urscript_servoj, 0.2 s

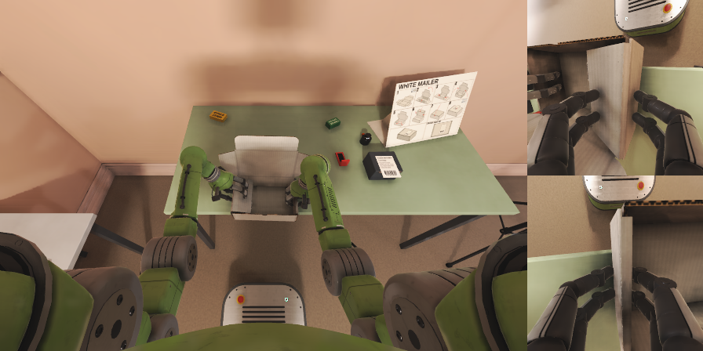R joints -5 -14 53 54 43 -112 -45, 483 -134 26, 1 12 -99, 6 99 12, 7, tips 18 -8 146, 18 15 145, -18 16 145, -18 -7 145. L joints 3 -13 65 39 66 -113 -58, 494 103 69, -2 -48 -88, 4 88 -48, 47, tips 19 33 147, 18 -30 147, -18 -30 147, -18 34 147. Torso joints 763. Base. Head 0 57. Camera 103 0 817, 54 0 -84, 0 -100 0
servoj([-0.0824, -0.2395, 0.9193, 0.9364, 0.7544, -1.9466, -0.7939]) # right
rq_move(241) # right
set_thumb([0.018, -0.008, 0.146]) # right
set_index([0.018, 0.015, 0.145]) # right
set_middle([-0.018, 0.016, 0.145]) # right
set_ring([-0.018, -0.007, 0.145]) # right
servoj([0.0610, -0.2351, 1.1267, 0.6725, 1.1475, -1.9751, -1.0187]) # left
rq_move(159) # left
set_thumb([0.019, 0.033, 0.147]) # left
set_index([0.018, -0.030, 0.147]) # left
set_middle([-0.018, -0.030, 0.147]) # left
set_ring([-0.018, 0.034, 0.147]) # left
set_torso([0.763])
set_base([0.000, 0.000, 0.0000])
set_head([-0.0004, 0.9992])

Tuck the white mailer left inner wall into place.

servoj([-0.0828, -0.2375, 0.9175, 0.9347, 0.7543, -1.9452, -0.7945]) # right
rq_move(255) # right
set_thumb([0.018, -0.007, 0.145]) # right
set_index([0.018, 0.012, 0.145]) # right
set_middle([-0.018, 0.012, 0.143]) # right
set_ring([-0.018, -0.004, 0.143]) # right
servoj([0.0127, -0.2399, 1.1012, 0.6988, 1.0277, -1.9248, -1.0070]) # left
rq_move(166) # left
set_thumb([0.019, 0.034, 0.146]) # left
set_index([0.018, -0.025, 0.147]) # left
set_middle([-0.018, -0.025, 0.147]) # left
set_base([0.000, 0.000, 0.0001])
